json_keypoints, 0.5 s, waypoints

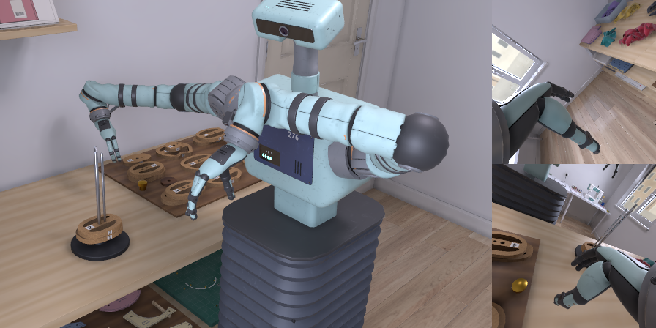R 150 -622 909, -22 14 -96, 51 86 1, 58, tips 13 4 104, 18 74 105, 3 74 105. L 431 118 1155, 0 0 -100, -100 0 0, 81, tips 13 10 103, 18 -89 104, 3 -90 105. Base. Camera 1059 782 1668, -66 -62 -42, -70 71 6
{"right": {"points": [177.3, -639.2, 1025.0, 130.7, -656.0, 909.0, 170.2, -588.8, 909.6], "thumb": [12.5, 3.8, 104.5], "index": [17.8, 74.3, 105.3], "middle": [3.4, 74.4, 105.1]}, "left": {"points": [431.3, 117.8, 1275.3, 381.0, 117.9, 1155.3, 481.6, 117.9, 1155.4], "thumb": [12.8, 10.3, 103.3], "index": [17.8, -89.1, 104.2], "middle": [3.4, -89.6, 105.2]}, "base": [0.0, 0.0, 0.000]}

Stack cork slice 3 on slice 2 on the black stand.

{"right": {"points": [54.2, -660.6, 949.9, 23.2, -699.6, 833.9, 23.3, -621.5, 834.0], "thumb": [12.5, 4.1, 104.5], "index": [17.7, 74.2, 105.3], "middle": [3.4, 74.0, 105.1]}, "left": {"points": [431.1, 117.8, 1275.4, 381.0, 117.9, 1155.4, 481.6, 117.9, 1155.5]}, "base": [0.1, -0.1, 0.001]}
